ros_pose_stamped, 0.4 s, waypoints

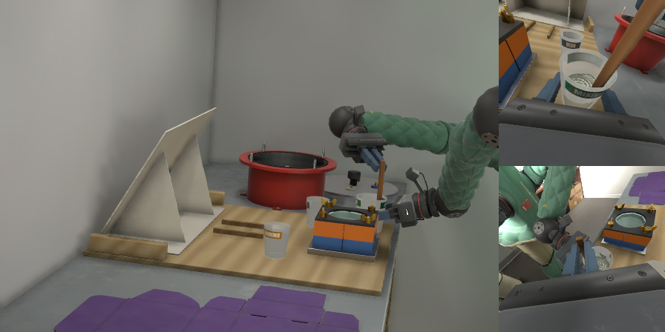R 574 -475 169, -17 91 -37, 98 19 1, 11. L 599 -449 51, 82 -47 -32, -50 -87 0, 68. Base. Camera 1302 1445 576, -20 -96 -21, -98 19 7
right_pose: {position: {x: 0.5738, y: -0.4751, z: 0.1694}, orientation: {x: -0.525, y: -0.641, z: -0.360, w: 0.429}}
right_gripper: {position: 0.0108}
left_pose: {position: {x: 0.5989, y: -0.4489, z: 0.0514}, orientation: {x: 0.785, y: -0.213, z: 0.562, w: 0.149}}
left_gripper: {position: 0.0680}
base: {forward: 0.0000, left: 0.0000, turn_left: 0.000}

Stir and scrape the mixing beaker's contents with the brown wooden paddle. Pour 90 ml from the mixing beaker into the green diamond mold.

right_pose: {position: {x: 0.6086, y: -0.4455, z: 0.1680}, orientation: {x: -0.524, y: -0.640, z: -0.358, w: 0.433}}
right_gripper: {position: 0.0002}
left_pose: {position: {x: 0.6003, y: -0.4487, z: 0.0512}, orientation: {x: 0.785, y: -0.212, z: 0.563, w: 0.150}}
left_gripper: {position: 0.0640}
base: {forward: 0.0001, left: -0.0001, turn_left: -0.001}
